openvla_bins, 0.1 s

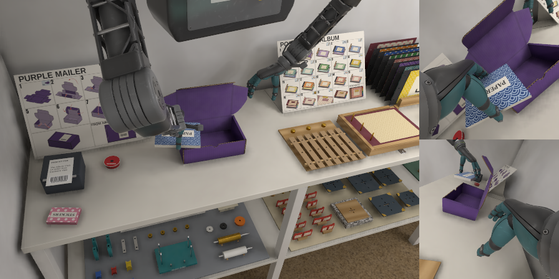R 209 -173 1397, -18 88 43, -97 -10 -20, 83, tips 15 -2 125, 21 95 126, 4 96 126, -12 97 122. L -106 -21 1196, -5 60 80, 4 80 -60, 96, tips 15 11 123, 21 -104 125, 4 -102 125, -12 -103 121. Base. Camera 908, 3 -75 -66

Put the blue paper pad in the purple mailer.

128 128 128 128 128 128 222 128 128 128 128 128 128 128 128 128 128 128 128 142 122 137 125 122 123 223 128 128 128 128 128 128 128 128 128 128 128 128 128 128 128
